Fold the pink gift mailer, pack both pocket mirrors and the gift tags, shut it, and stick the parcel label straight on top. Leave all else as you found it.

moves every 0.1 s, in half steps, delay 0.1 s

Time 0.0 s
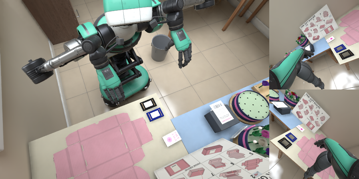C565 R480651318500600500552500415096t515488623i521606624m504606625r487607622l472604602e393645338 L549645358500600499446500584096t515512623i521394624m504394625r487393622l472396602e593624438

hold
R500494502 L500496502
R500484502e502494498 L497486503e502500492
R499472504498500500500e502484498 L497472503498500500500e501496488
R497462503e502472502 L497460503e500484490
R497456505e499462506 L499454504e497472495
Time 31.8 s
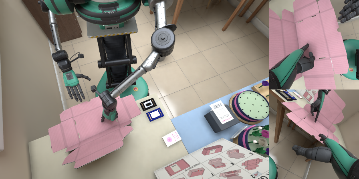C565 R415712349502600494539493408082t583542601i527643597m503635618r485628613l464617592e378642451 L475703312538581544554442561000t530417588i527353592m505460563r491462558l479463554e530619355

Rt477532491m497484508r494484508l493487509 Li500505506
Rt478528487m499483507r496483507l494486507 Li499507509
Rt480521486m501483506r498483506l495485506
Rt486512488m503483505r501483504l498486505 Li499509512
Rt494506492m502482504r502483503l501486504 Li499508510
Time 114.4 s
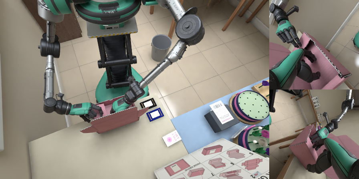C565 R447698298543582462587474542059t515510624i523585626m507583625r490540567l479539559e387659383 L483708309510597478598495519042t515481624i524425626m506425625r490460566l478461559e554605359

R504504499t500505500i500495500m500495500 Li503489500
R506504499t500504500i500496500m500495500
R506504499t500504500i500495500m500495500
R506502499500500502500t500504500i500501500m500495500
R506502501499500504500t500504500m500495500
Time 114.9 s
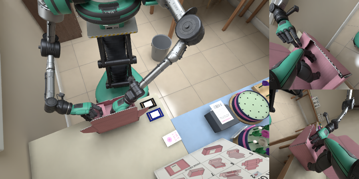C565 R448698299542582462587475542046t515517624i524580626m506575625r490540567l479539559e388660383 L483708309510597478598495519042t515481624i524424625m506425625r490460566l478461559e554606359

R506504501499500504500t500504500m500495500 Li502489502
R504506501499500506500t500504500m500495500
R502510500496500507500t500504500m500495500 Li502490502
R498514500493500511500t500504500m500495500
R498520500491500512500t500500499m500499500
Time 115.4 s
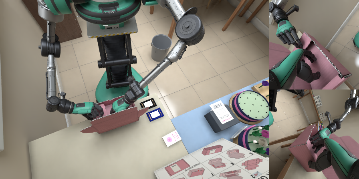C565 R449699299537583459588481543039t515522624i523582626m506569625r490540567l479539559e387660384 L483708309510597477598495519042t515481624i524425626m506425625r490460566l478461559e554605359

R496522499490502516500t500506499i500496500m500497499r500500498l500500499
R496524499490502516500m500498499
R495522497491500512500r500500498l500500498
R495518497492500510500r500501498
R494516499494500509500
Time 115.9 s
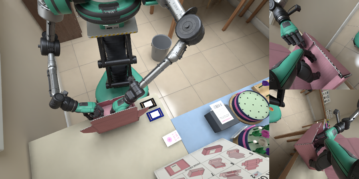C565 R448704299528583452590495544031t515527624i523579626m506568625r490540564l479539558e386660386 L483708309510597477598495519042t515481624i524425626m506425625r490460566l478461559e554605359

R494512499496500507500t501503499m500497499l500500499
R497510497497500505500t501504499i500498499r500500499
R498512498499500506500t501504499m500496499 Li503489500
R498514498498500508500t500504499i500498500r500500498l501500499
R498514498498500508500t500508498i500496500m500493499
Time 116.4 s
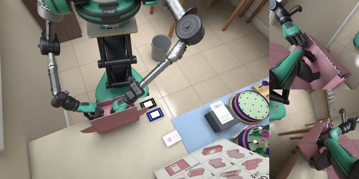C565 R447706299523583449590502544026t516530623i523577625m506566624r490541562l479540556e386660386 L483708309510597478598495519042t515481624i524424625m506425625r490460566l478461559e554606359

R498512498t501509498i500495500m500493499
R498506498504502493500t501509498i500495499m500492498l500501499
R495502497509502479500t501511497i500495499m500491498r500501499
R495500495510500472500t502512497m500490497
R495498495509500469500t502513496i499496499m500489496l500500499 Li502490502
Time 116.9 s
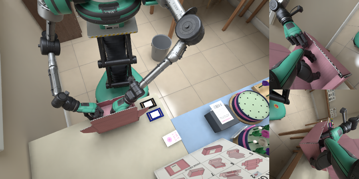C565 R447707299528582451590494543020t514533622i524571624m506565625r490541561l479540555e386660386 L483708309510597478598495519042t515481624i524424625m506425625r490460566l478461559e554606358

R495494495509500469500t503514496i499495499m500487495r500500499 Li502490502
R495492497511500468500t503515496m500486495
R495492495511500468500t503517495i500496500m499486495r500500499
R495492497509500471500t502519493i500496500m499485494l500500499
R497492497504500482500t502521492i500496500m499484493
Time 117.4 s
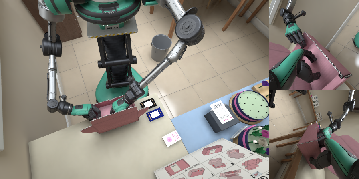C565 R446705299552575459584464541017t516533623i523567624m506564626r490541560l478540554e390661385 L483708309510597478598495519042t515481624i524425626m506425625r490460566l478461559e554605359

R500494498502500492500t502523491i500496499m499482492r500501499
Rt502524491i500495499
Rt501526490m499481492
Rt502528489i499495499m499481491r499500499
Rt502529487m499480490l501501499
R500498498500500502500
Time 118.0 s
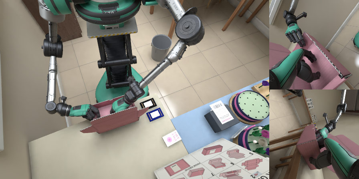C565 R446705299554574460583462541016t517533624i523565624m507563626r490542558l478540553e390661385 L483708309510597478598495519042t515481624i524425626m506425625r490460566l478461559e554605359

R502500498495500511500t502530486i499494498m498479489r500500499
R504506501493500523500t501531486l500500499
R505510503491500531500t500532485i499493498m496478488 Li502489501
R506514501491502533500t501533484r500501499
R506518501491502533500t501534483i500493498
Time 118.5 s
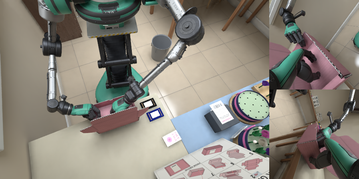C565 R447705299542579455588478543015t518533624i522565624m508561625r490542557l478541552e387661386 L483708309510597477598495519042t515481624i524425626m506425625r490460566l478461559e554605358

R505524503492500535500t501535482
R505528503492500535500t500537481i500493498m498479490r500500499l500501499
R503530503493500533500t500536482
R502530500497502522500t502537482i499489496m500481492 Li503489500
hold
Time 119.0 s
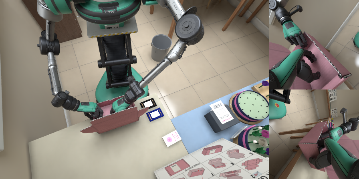C565 R448706299520582446590506544016t517532624i523565624m503559624r490543556l478542551e385659386 L483708309510597477598495519042t515481624i523425626m506425625r490460566l478461559e554606358

hold
hold
hold
R492526500508500494500 Li503491501
R490522500510498482500
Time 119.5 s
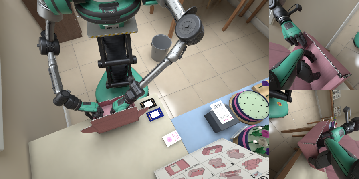C565 R448705299521582447590505543016t520531624i523564623m509561625r490543556l478542551e385660386 L483708309510597477598495519042t515481624i523424625m506425625r490460566l478461559e554606358

R490518498514498476500
R492514498514500474500 Li503491502
R494510499512500474500 Li503491502
R496506499510498474500t503532484i499490497
R500502500510498472500
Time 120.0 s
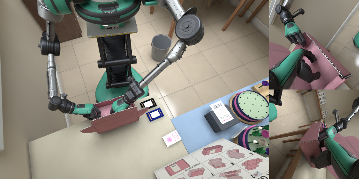C565 R446706298540579454588480543004t516539622i523559622m510558625r490543556l478542551e387660386 L483708309510597478598495519041t515481624i524427625m506425625r490460566l478461559e554605358

R500498500511500470500t505530485i499491498m495480490
R500494500511500470500 Li502488501
R500492500510500472500i498491497m495478488 Li502487501
R502492498506500481500
Rt507532484
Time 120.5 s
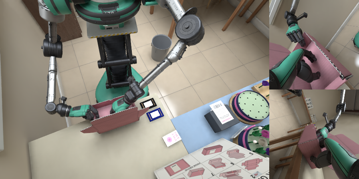C565 R446706298556573460582458539005t515538623i522558623m508557627r490543556l478542551e391661384 L483708308510597478598495519041t515481624i524426625m506425625r490460566l478461559e554605359

R502492500 L503518503501500496500i502487501
hold
R502494500498498498500 Li502486501
R504494501496498509500t509533483m497479486
R505496503493498523500
R507498504491498529500
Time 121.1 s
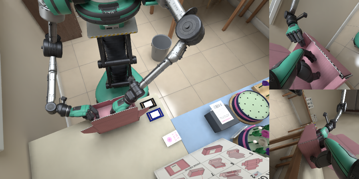C565 R446706298550576458585467541004t516538623i522558623m507557626r490543556l478542551e389661385 L483708308509597478598495519041t515481624i524426625m506425625r490460566l478461559e555605359

R509500504489500530500 Li503486501
R509502504489500532500 L502518502i503485501
R509504504491500533500
R509506504491500531500
R509510506492500527500m499482489
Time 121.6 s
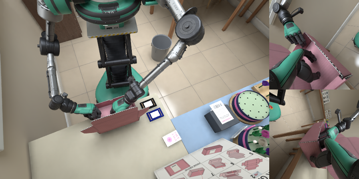C565 R447706298527582450590496544003t517538623i522557622m506555624r490543556l478542551e385659386 L483708309510597477598495519041t515481624i524426625m506425625r490460566l478461559e554605359

R507512506492500525500
R507514506494500525500 Li503484500
R507516506494500525500
R505518505494502525500m499484491
hold
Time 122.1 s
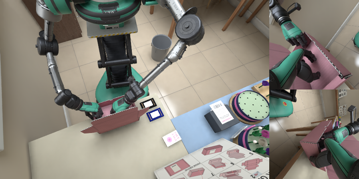C565 R447706298509582443588520542003t518537623i522556622m506553623r490543556l478542551e384658385 L483708309510597477598495519042t515481624i524425625m506425625r490460566l478461559e554606359

R501518504501500506500m499486492 Li503485501
R501518504 L500516502
hold
hold
Le505524505
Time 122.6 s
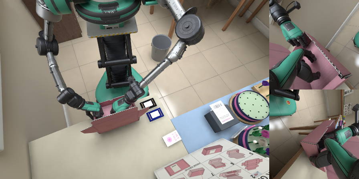C565 R447706298507581442588523542003t518537623i522556622m505553623r490543556l478542551e384658385 L483708309510597477598495519042t515481624i524425625m506425625r490460566l478461559e554606359

L498516502e517546516
Li503485502e521558523
Rt505534482i499493497m500487494 Le517558524
R502516502504500501500 Le515558526
Le510560529
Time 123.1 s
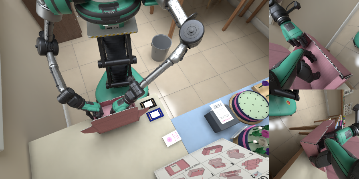C565 R447706298507581442588522542003t518537624i521556622m507553624r490543556l478542551e384659384 L483708309510597478598495520041t515481624i524426626m506425625r490460566l478461559e560617364

Le506560530
Li503483500e501548525
hold
hold
hold
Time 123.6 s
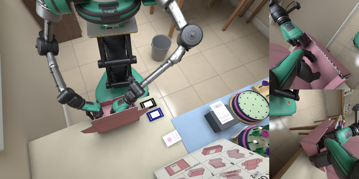C565 R447706298507581442588522542003t519536624i521556622m507553624r490543556l478542551e384658384 L483708309510597478598494520042t515481624i524425626m506425625r490460566l478461559e562626369

R507514487504498499500 L505516487501498496500
R513512468505496495500t503534482m498488494 L510516472501496496500
R517508453506494493500t501534482i500495498m498485492 L515516458501494496500i502483500
R520506449506494493500 L516516454500494498500i500485500
R520502449504496493500 L516514454500494498500i500488500
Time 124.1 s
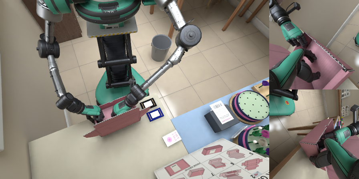C565 R450706291513583445587518546003t516537623i522557622m503554624r490543556l478542551e389658377 L486708303510597479597495522044t515481624i526420626m506425625r490460566l478461559e560626368

R518498455504496493500 L515514460501494496500i499490500
R512498472t505534482i500494498m502484491 L512514476i499493500
L507514489i498495501
Li498498501
Li498500501
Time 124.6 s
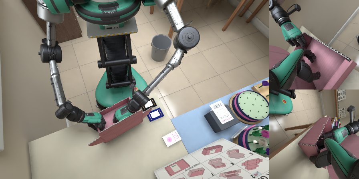C565 R453706285517583446586514549003t517537623i522556622m507555624r490543556l478542551e393656371 L488708298510597479597495524046t515481624i524416626m506425625r490460566l478461559e558627368

Rt502526488i499495498m498487493 L503514497499498496500i499502500
Rt501509497i500498499m499495498 Li499503500
Rt500499500i500501500m501500500 Li499505500
Rt500499500m501501500 L506512499i499505500
Rt500499499i500502500m500502499 Li499506500
Rt500499499i500503500m500503499 Li499508500
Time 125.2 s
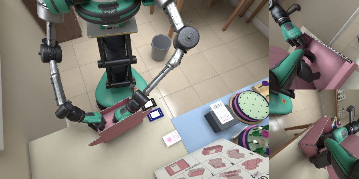C565 R453706285517583446586514548008t517534624i522557622m507556625r490543556l478542551e393656372 L487708297510597479597495525045t515481624i523418626m506425625r490460566l478461559e558627368

Rt500494499i500507501m500508500r500499501l500499501 Li500509500
Rt499487501i501515503m500514501r500499504 Li500510500
Rt498484501i501521503m500517501l501498505 Li500509499
Rt498483501i501523502m500518501r500499507l501499503 Li500508499
Rt499483500i500521500m500518500l501499506
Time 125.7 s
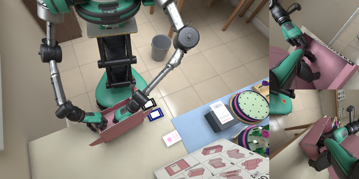C565 R453706285516583447586514548047t515517624i524581626m507576625r490541561l478540555e393656372 L487709297510597479597495525041t515481624i523426625m506425625r490460566l478461559e558627367

Rt500483500i500519500m500518500r500499505
Rt500486500i500511500m500514500r500500502 Li501503500
Rt500492500i500505500r500500502 L504510501i501501500
Ri500499500l500500501 Li501500501
Ri500498500 Li501500501
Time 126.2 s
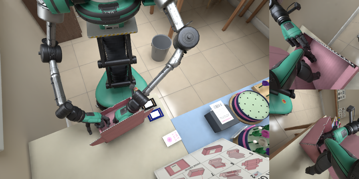C565 R453706285516583447587514548084t515498624i524599626m507596625r490540566l478539559e393656372 L487709297511597479597495525040t515481624i523429625m506425625r490460566l478461559e558627367

Ri500497500 Li502499501
Ri500498500 Li502498501
R500496498r500499501 Li502497501
R500470498
R498440498502502498500 Li501496500
R493426494512512492500 Li501495500
R486432491524526483500r500501499e500496490
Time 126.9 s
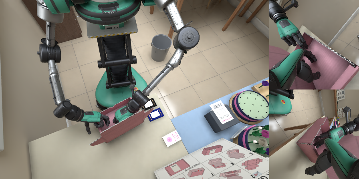C565 R452697285516584447587512547083t515498624i523596626m507596625r490540567l478539559e391655370 L488709297511597479597495525040t515481624i524428625m506425625r490460566l478461559e558627367

R479448485536538475500 Li501495501
R475464482545546471500
R471476481548550468500 Li501494501
R471482481548550468500
R471486483548550468500 Li501494502
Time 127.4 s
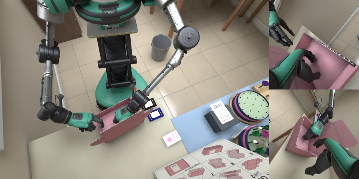C565 R447687282523594473597479510083t515498624i523596626m507596625r490540566l478539559e392655369 L488709297511597479597495525041t515481624i524427625m506425625r490460566l478461559e558627367

R469486481548550468500
R469488483548550470500 Li502493502
R469488483548550470500
R469490483548550470500 Li502492501
R469488483548550468500
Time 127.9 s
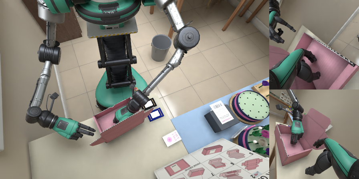C565 R439683279545589501577461449083t515498624i523596626m507596625r490540566l478539559e393656370 L488708297511597479597495525041t515481624i524427626m506425625r490460566l478461559e558627367

R469488485548550468500
R468490487548550470500 Li502491500
R471492485548550470500
R471492483548550470500
R475490476548552468500 Li501491501
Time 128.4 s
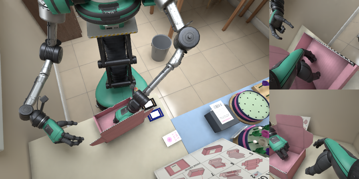C565 R433680276569572510539475411083t515498624i523596626m507596625r490540566l478539559e393658374 L488709297511597479597495525041t515481624i524426625m506425625r490460566l478461559e558627367

R479492465546550469500
R496498438534540477500
R512504410522530486500 Li502491501
R528510394510520494500
R532510394502512498500 Li502490502
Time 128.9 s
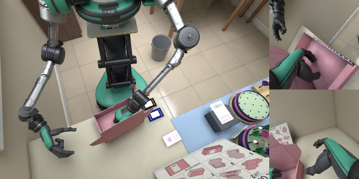C565 R432678260584554501502500400083t515498624i523596626m507596625r490540566l478539559e399654365 L488709297511597479597495525041t515481624i524426625m506425625r490460566l478461559e558627367

R522506431500506502500
R508504473
hold
hold
R533500483500492500500 Li502489501
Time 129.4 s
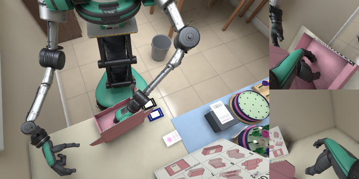C565 R436679249584554498498500400083t515498624i523596626m507596625r490540566l478539559e402649357 L488708297511597479597495525041t515481624i524426626m506425625r490460566l478461559e559627368

R564502469500482500500
R581500467500478500500
R575502476500482502500 Li502489500
R569500495500490502500
R558500515500496502500 Li501489500
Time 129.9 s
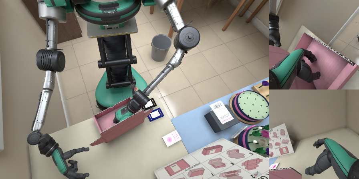C565 R454679244584554510513500401083t515498624i523596626m507596625r490540566l478539559e411635344 L488708297511597479597495525042t515481624i524425625m506425625r490460566l478461559e559627367

R525504534500496500500 Li501489501
R495500548500496500500
R479502555500494498500
R483502558500492498500
R492502554500488498500
